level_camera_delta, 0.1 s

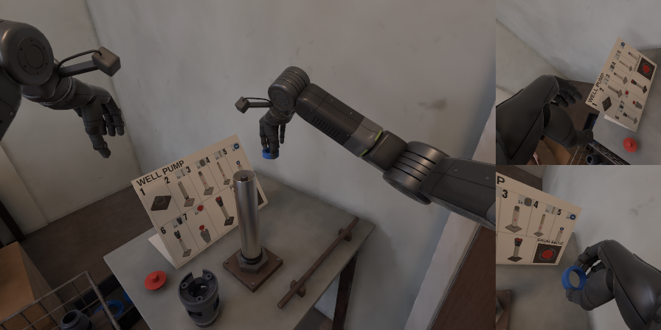R 38 342 668, 0 100 0, -24 0 97, 39, tips 15 21 124, 21 76 126, 3 75 126, -13 66 122, -28 68 109. L -279 192 465, -2 98 17, 8 17 -98, 56, tips 15 -11 124, 22 -83 126, 4 -83 126, -12 -83 122, -28 -85 110. Base. Camera 665, -4 50 87, 100 7 0

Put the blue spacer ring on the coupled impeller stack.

R473476455500480500485t505541483i499471491m501483495r500500500l500500500 L500500500500500500499t500500500i500500500m500499500r500500500l500500500 B500500500
